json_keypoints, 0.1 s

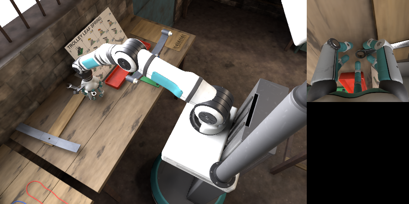R 727 -27 873, -6 0 -100, 41 -91 -2, 52, tips 0 -34 146, 33 -11 147, 20 28 146, -20 28 147, -32 -11 146. Base. Camera 75 448 1923, 25 -47 -85, -89 -46 0
{"arm": {"points": [733.5, -26.6, 992.4, 711.9, 5.8, 873.2, 741.8, -60.0, 871.9], "thumb": [0.0, -33.8, 146.3], "index": [33.0, -10.6, 146.6], "middle": [20.2, 27.9, 146.4], "ring": [-20.2, 27.6, 146.7], "little": [-31.9, -10.8, 146.5]}, "base": [0.0, 0.0, 0.000]}

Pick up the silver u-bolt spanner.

{"arm": {"points": [733.6, -26.5, 992.3, 716.0, -2.8, 873.0, 738.0, -51.3, 872.0], "thumb": [0.0, -20.8, 147.2], "index": [25.0, -8.6, 146.6], "middle": [15.2, 20.9, 146.4], "ring": [-15.2, 21.6, 147.7], "little": [-24.9, -7.8, 147.5]}, "base": [-0.1, 0.0, 0.000]}
